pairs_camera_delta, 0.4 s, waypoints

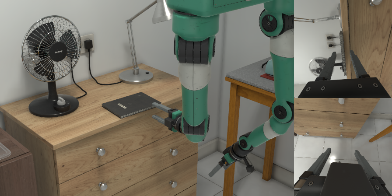R 304 307 1913, -36 58 73, 77 -25 59, 80. L 34 53 1858, -65 -30 70, 1 91 41, 45. Camera 1613, -1 -91 -41

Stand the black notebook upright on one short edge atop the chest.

R: position x=+0 y=+0 z=+1 | L: position x=-22 y=-10 z=+21 rotation rx=+0.0 ry=-0.2 rz=-0.1 grip=-11
